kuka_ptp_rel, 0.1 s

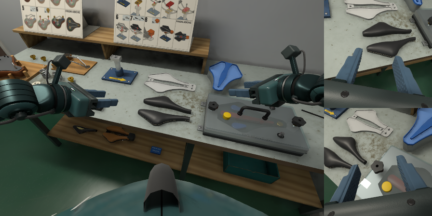R joints 29 75 -31 126 -117 44 19, 485 -249 1017, 70 41 -58, 51 -86 0, 60. L joints 58 73 -66 133 -124 39 29, 452 166 1008, 62 -54 -57, -64 -77 3, 50. Torso joints 404. Base. Head 0 47. Camera 109 0 1331, 68 0 -73, 0 -100 0

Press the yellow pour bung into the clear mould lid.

R: GRIP(60.1)
